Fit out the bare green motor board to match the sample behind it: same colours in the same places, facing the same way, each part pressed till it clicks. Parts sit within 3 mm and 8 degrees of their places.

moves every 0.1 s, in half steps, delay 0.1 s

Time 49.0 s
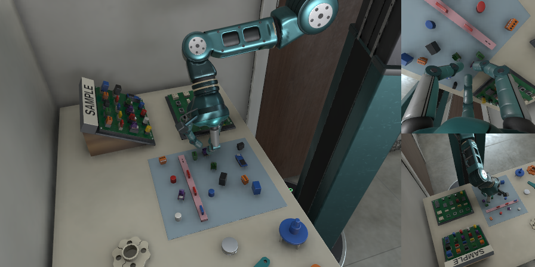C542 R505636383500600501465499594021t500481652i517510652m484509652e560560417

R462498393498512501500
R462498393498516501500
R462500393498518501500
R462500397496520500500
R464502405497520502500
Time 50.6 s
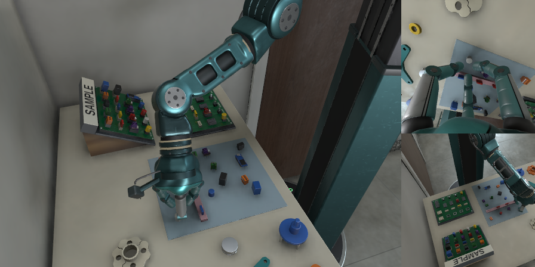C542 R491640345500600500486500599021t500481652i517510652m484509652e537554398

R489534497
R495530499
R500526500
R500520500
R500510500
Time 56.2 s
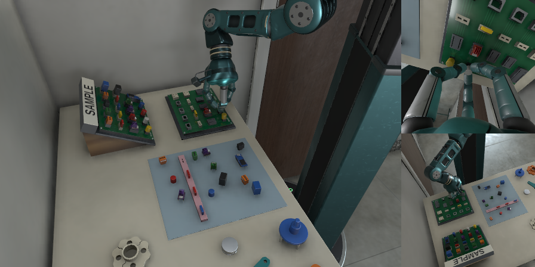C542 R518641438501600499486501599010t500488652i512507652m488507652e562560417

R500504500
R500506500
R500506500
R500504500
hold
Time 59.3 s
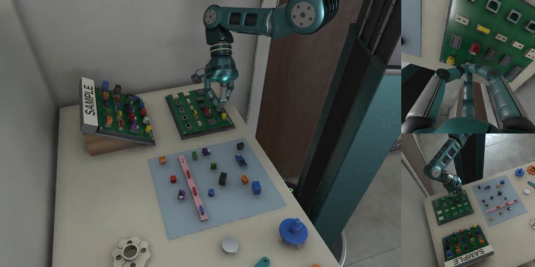C542 R518639438500600500486500599000t500493653i508504653m493504654e563560416

Rt500524484i470483476m531482475
Rt500528480i465480468m536479467
hold
hold
R494496485500496500500t500525483i468482472m533481471
R486476467500490500500t500510492i483490486m518490486
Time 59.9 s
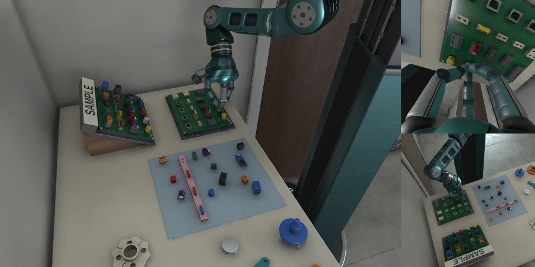C542 R518639438500600500486500599000t500494653i508504653m493504653e563560416

R468472435498482501500t500493498i501501496m498501496
R458482411500476500500t500487501i510506501m490506500
R454496399500474500500
R453498400498476501500
R452500403498480501500t500497500
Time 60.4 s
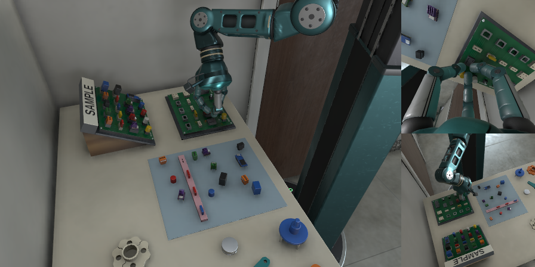C542 R509635420501600501468499595017t500483653i514508652m486508652e563560417

R453500405498484501500m498501500
R452500403498488501500
R453498400496492500500
R453500400
R451500401
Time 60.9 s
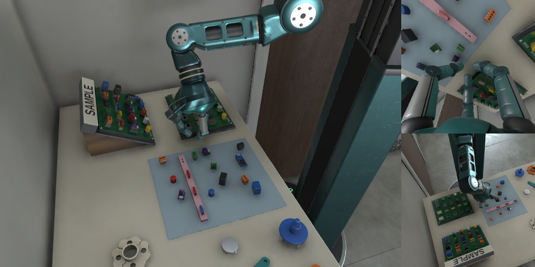C542 R497635395500600501458499591021t500481652i516509653m483510653e551559416

R454500407498504501500
R459502415498506501500
R468512435
R478520457498504501500
R491518480
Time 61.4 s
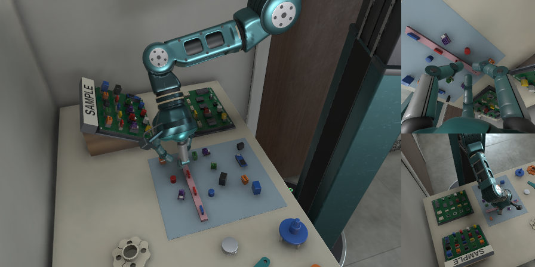C542 R487637375500600501460499592021t500481652i516509653m483510653e538556409

R498510492
R500504500
hold
hold
hold
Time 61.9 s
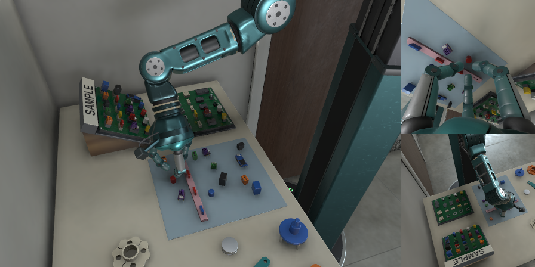C542 R487639373500600500461500592021t500481652i516509653m483510653e537556409

R494516497
R492530493
R492534493
R496530498
R500526500
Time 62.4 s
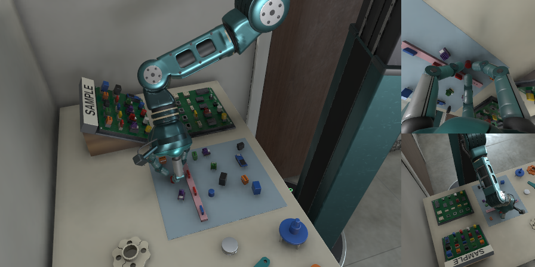C542 R485645372500600500461500592021t500481652i516509653m483510653e532554407

R503520501
R500510500
hold
hold
Rt500502500i497498500m503498500
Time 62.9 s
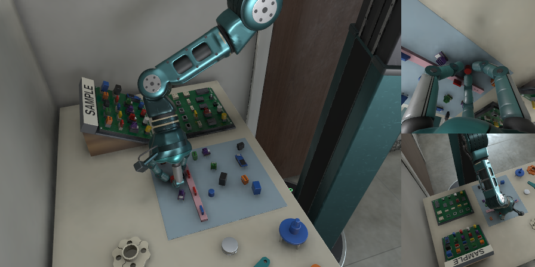C542 R485648372500600500461500592021t500481652i516509653m483510653e530553406

Rt500505500i495497500m505497500
hold
Rt500505500i495497499m505497499
Rt500501500i498499499m502499499
Rt500503498i494497497m506497497
Rt500507496i490494494m509495494
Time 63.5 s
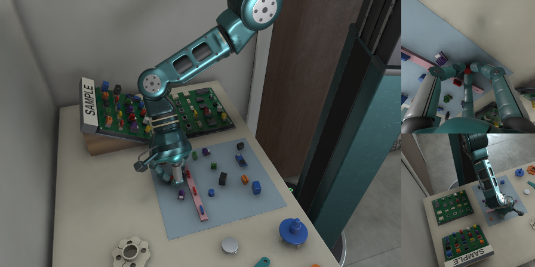C542 R485648372500600500461500592012t500485653i512507653m487507653e530553406

Rt500509495i488493493m511493493
Rt500508496m510494494
Rm510494495
hold
hold
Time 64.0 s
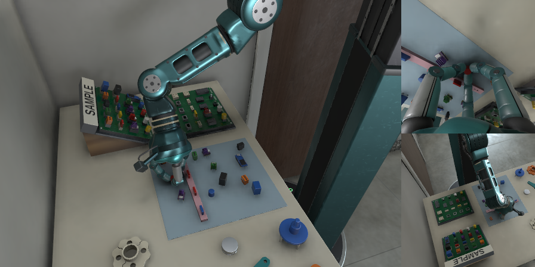C542 R485648372500600500461500592010t500486652i511506652m489507652e530553406

R499468503
R502438512
R512428541
R522442570500502500500
R530466593500504500500
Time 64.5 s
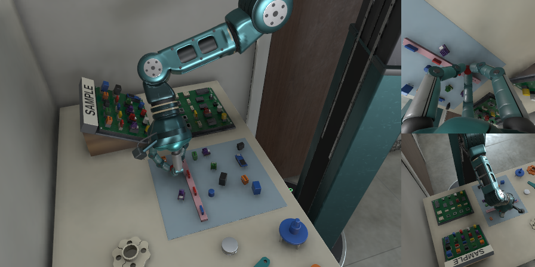C542 R486637377500600500461500592010t500486652i511506652m489507652e541557412

R531488602502506499500
R533500606501510497500
R532500608502514499500
R536500608502518499500
R540500606502520499500
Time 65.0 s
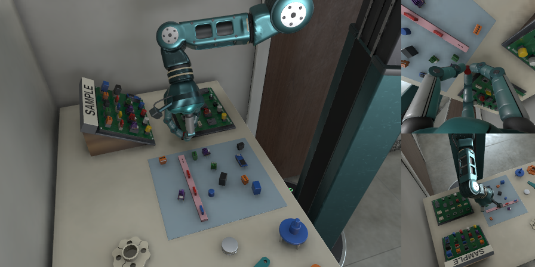C542 R494634403500600500469500595010t500486652i511506652m489507652e554560418

R541502605502522499500
R543502604502526499500
R545502603502530499500
R547500602502532499500
R548502597502530499500
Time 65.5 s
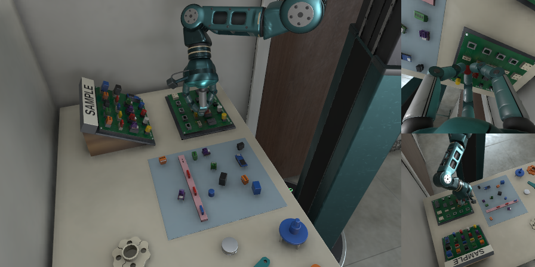C542 R505634430500600499491501600010t500486652i511506652m489507652e560560418

R548504588502528499500
R536512567503522498500
R524516546503516498500
R511516524502508499500
R505510509
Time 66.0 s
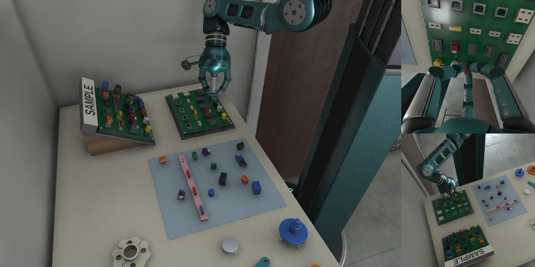C542 R514636447500600500511500599010t500486652i511506652m489507652e560560420

R501504502
hold
hold
R501508502501500502500
R503514501
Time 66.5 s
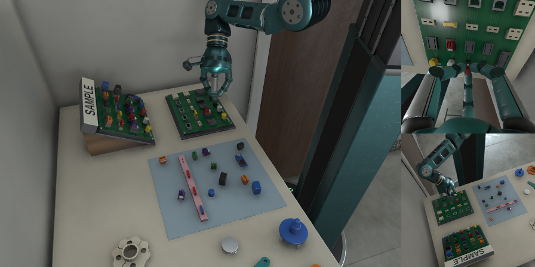C542 R514637448500600500512500599010t500486652i511506652m489507652e560560420

R502516499501502502500
R500512500
R500510500
R500508500
hold
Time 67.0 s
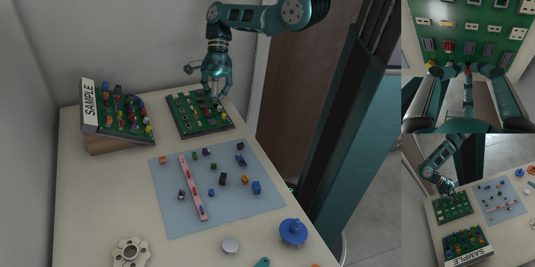C542 R514641448499600501512500599010t500486652i511506652m489507652e560560420

Ri490493494m509494495
hold
R500500500
hold
R500502500
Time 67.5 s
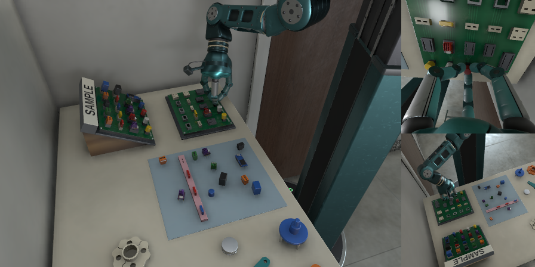C542 R514641448499600501512500599010t500486652i511506652m489507652e559560420

R500504500
R500506500i490493494m509493495
R500506500t500508496i490493494m509493495
Ri490493494m509493495
Ri490493494m509493495
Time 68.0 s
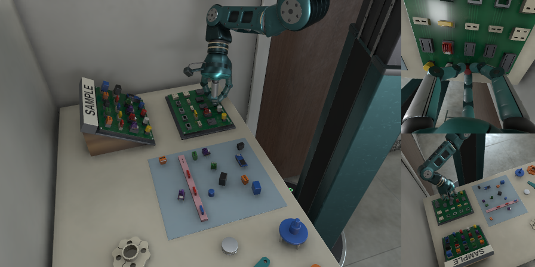C542 R514642448499600501512500599010t500486652i511506652m489507652e559560420

Ri490493494m509493495
Ri490493494m509493495
Rt500506497i492494495m507495496
Rt500502499i497498499m502498499
Rt500499500i501500500m499500500
Rt500499500i501501500m499501500
Rt500498500i502501500m498501500
Rt500498500
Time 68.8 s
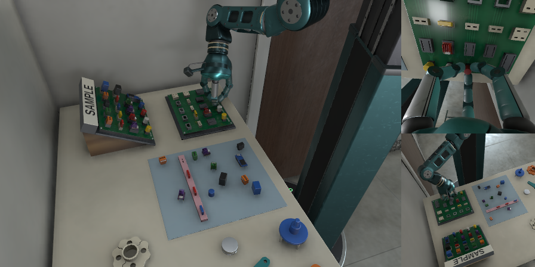C542 R514642448499600501512500599014t500484652i513507653m487508652e559560420

hold
Ri502501500m499501500
R500498500i502501500
R500490500i502501500m499501500
R502482499t500502501i497498500m502499500
R502478499t500504501i495497500m504498500
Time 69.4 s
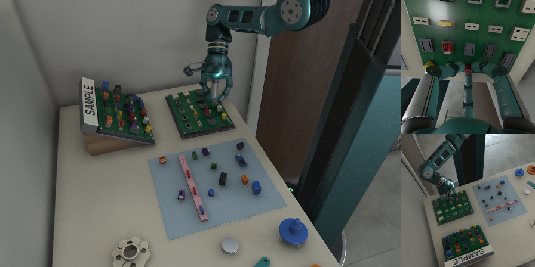C542 R514641448499600501512500599018t500483652i515509653m485509652e560560420

R500480500t500505500
R499488498t500506500i495497500m504498500
Rt500506500i495497500m504498500
R500500500499500498500t500505500i495497500m504498500
Rt500506500i495497500m505497500
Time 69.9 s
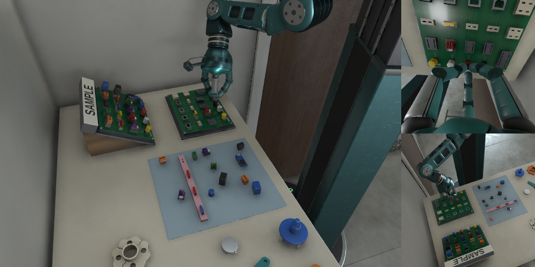C542 R514638448499600501512500599003t500491653i508504653m490506653e560560419

Ri496498499m505497500
Rt500503499i496497498m503498499
R500506500t500506497i493496496m506497497
R500512500i494496496m505497497
R500514500t500506497i493496496m506497497
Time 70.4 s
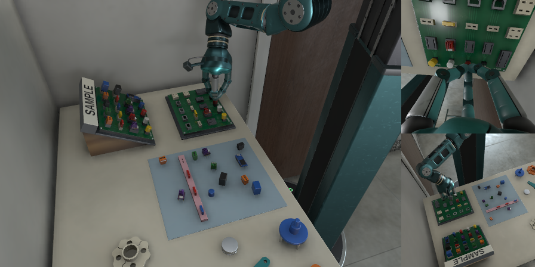C542 R514639448500600500512500599000t500493654i507504654m493504653e560560420

R500514500t500506497i491495496
R502516499t500510495i487492493m511494493
R502518499t500511495i486492492m512493493
Rt500512494i485491491m513492492
Ri484491490m514492491
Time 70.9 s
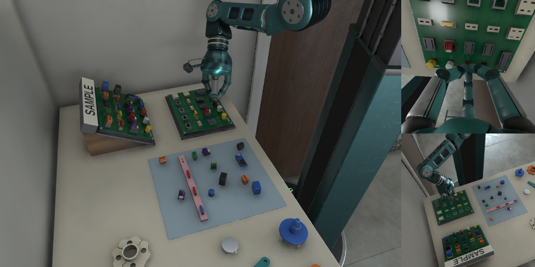C542 R514639448499600500512500599000t500493653i506504654m493504653e559560420

Rt500513493i483490489m515491490
Ri481489488m517490489
R500514496t500514492
R495496482t500508495i488493492m511494493
R485476462499504498500t500496498i500500497m500500497
R470474427t500488500i509505499m493504499
R459484404500504500500t500489500i510506499m491505500
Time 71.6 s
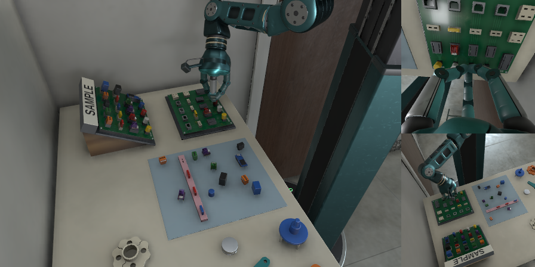C542 R511636441500600500514500599003t500489652i508504652m491505651e562560417

R462496388
R464498389
R473500389498498501500
R480500387
R488500385
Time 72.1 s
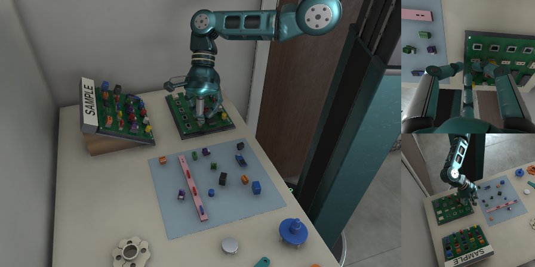C542 R503635413501600501514499599020t500481652i516509652m484509652e568560416

R496500383
R504500382497502502500
R513500385497506502500
R521498387497510502500
R526500388498516501500
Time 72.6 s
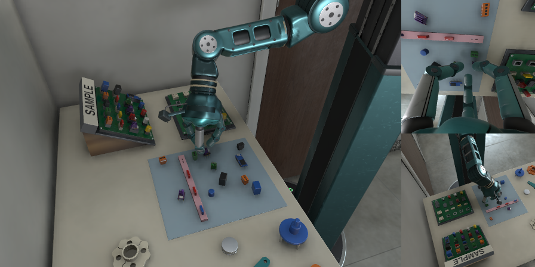C542 R505635383501600501518499598020t500481652i516509652m484509652e569560419

R531500393498522501500
R530504400498526501500
R524512424497524502500
R516520447497518502500
R509518476498510501500
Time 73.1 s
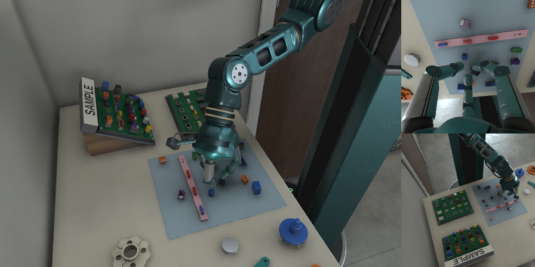C542 R512638362500600501536499593020t500481652i516509652m484509652e565560420

R502510492
hold
R500502500
hold
hold
R488508502
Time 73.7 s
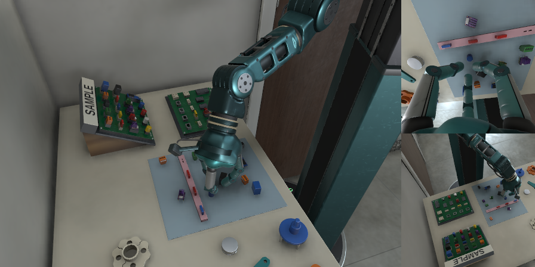C542 R512639361500600500537500593020t500481652i516509652m484509652e565560419

R477516504
R481520504
R492520502
R498522501
R500526500
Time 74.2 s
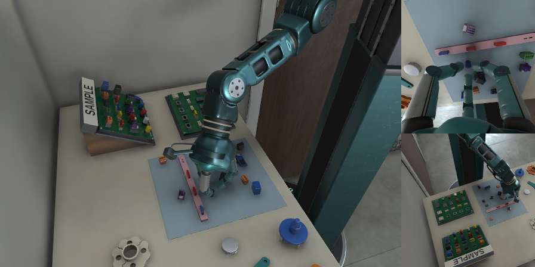C542 R509643361500600500537500593020t500481652i516509652m484509652e562560417

R503526501
R500520500
R500512500
hold
hold
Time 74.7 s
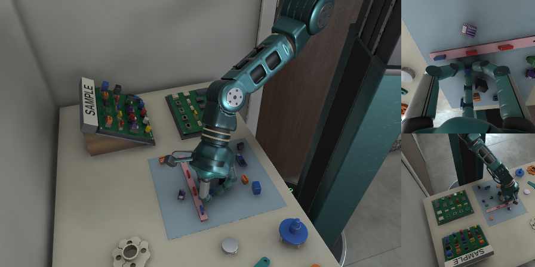C542 R509648361500600500537500593020t500481652i516509652m484509652e560560416

Rt500503500i498499500m502499500
Rt500505500i497498500m504498500
Rt500505500
Rt500505500i496498500m504497500
Rt500505500i496498500m505497500
Rt500501500i499500500m501499500
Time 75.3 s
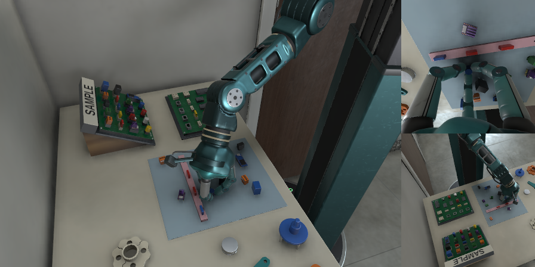C542 R509648361500600500537500593012t500487653i513508653m487507653e561560416

Rt500504497i496497497m506497496
Rt500507496i491495495m510494494
Rt500509495i489494494m511493493
hold
hold
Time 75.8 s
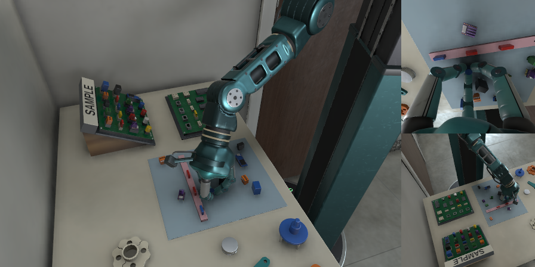C542 R509648361500600500537500593010t500488652i512507652m489507652e560560416

R500466500
R498436504
R485430529500494500500
R472446560499488498500
R462468586499484498500
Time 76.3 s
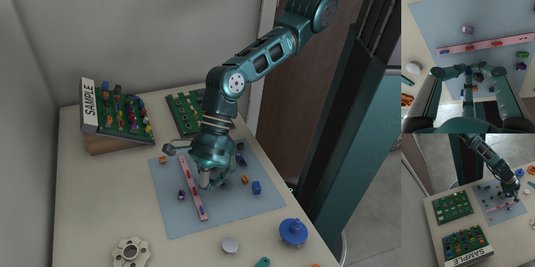C542 R507637365500600500535500594009t500488652i512507652m489507652e565560419

R459488597502486499500
R462498602
R465500605
R474502607
R480502610501502502500
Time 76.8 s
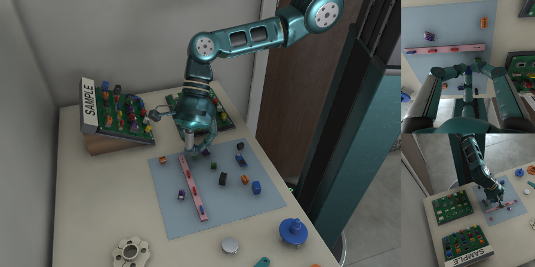C542 R498634390500600499528500596010t500488652i512507652m489507652e566560418

R489502610503506501500
R496500610502508499500
R503500611502508499500
R510502611502510499500
R521502610503510498500
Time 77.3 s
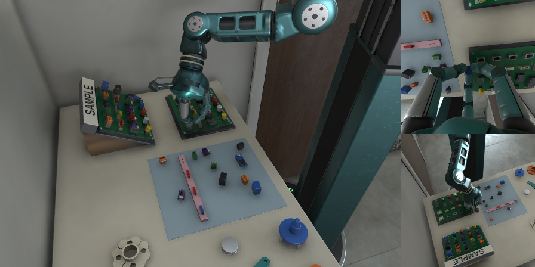C542 R496634418499600499532502595010t500488652i512507652m489507652e563560417

R527502609503510498500
R535500606
R542502603503506498500
R545502596
R545504587502500499500
